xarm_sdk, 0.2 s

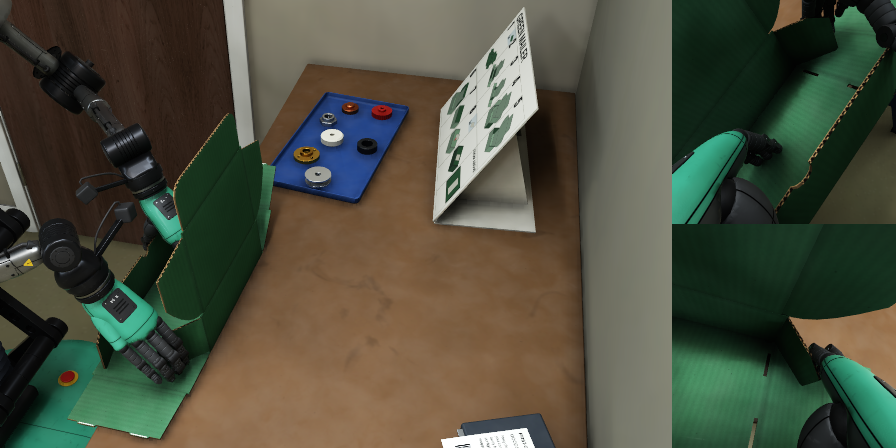R 501 -132 817, -22 31 -93, 91 -29 -31, 96, tips 15 -37 106, 21 128 109, 4 129 110, -13 130 105, -30 123 86. L 476 43 805, -12 6 -99, -91 39 13, 96, tips 15 16 121, 21 -109 123, 3 -111 123, -13 -110 120, -28 -107 100. Base. Camera 967 -793 1656, -18 75 -64, 97 23 0
right.set_servo_cartesian([500.7, -131.6, 817.3, -161.4, -12.3, 68.4])
right.set_gripper_position(850)
right.move_thumb(15.4, -36.8, 106.1)
right.move_index(20.9, 127.6, 108.6)
right.move_middle(3.8, 129.2, 109.6)
right.move_ring(-12.5, 129.7, 105.3)
right.move_little(-29.9, 122.8, 86.1)
left.set_servo_cartesian([475.7, 43.0, 805.1, 172.5, 0.5, -113.2])
left.set_gripper_position(850)
left.move_thumb(14.7, 16.0, 121.1)
left.move_index(21.0, -109.2, 122.8)
left.move_middle(3.4, -111.0, 123.2)
left.move_ring(-12.7, -109.7, 120.0)
left.move_little(-28.3, -107.5, 99.9)
base.move(0.0, 0.0, 0.0)

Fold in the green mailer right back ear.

right.set_servo_cartesian([500.1, -129.4, 790.4, -162.7, -11.8, 68.0])
right.move_thumb(15.2, -35.2, 107.2)
right.move_index(21.6, 126.9, 109.3)
right.move_middle(3.8, 128.7, 110.2)
right.move_little(-30.5, 124.6, 83.7)
left.set_servo_cartesian([474.8, 44.1, 793.1, 169.6, -0.1, -113.5])
left.move_thumb(14.1, 15.5, 121.3)
left.move_middle(5.2, -107.3, 125.3)
left.move_little(-28.3, -107.4, 100.0)
base.move(-0.1, 0.0, 0.0)
